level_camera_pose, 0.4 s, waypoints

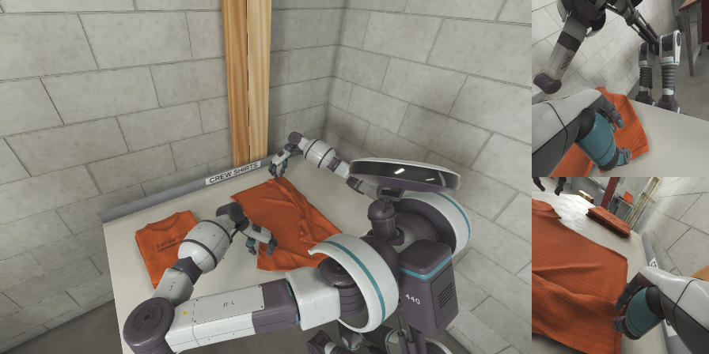R 100 938 1241, 0 100 0, -92 0 -39, 13, tips 22 41 153, 30 74 155, 6 74 154. L 0 917 647, 4 100 1, -100 4 -1, 42, tips 21 -27 153, 30 -89 155, 6 -89 154. Base. Camera 1004, 1 61 79, 100 -2 0
R525734560500600500408500461013t500500500i500500500m500500500 L500729412504600501400504499042t500500500i500500500m500500500 B500500500

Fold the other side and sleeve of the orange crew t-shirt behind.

R523743561499600501408500462013i500501500m500501500 L500729412505600501400505499042
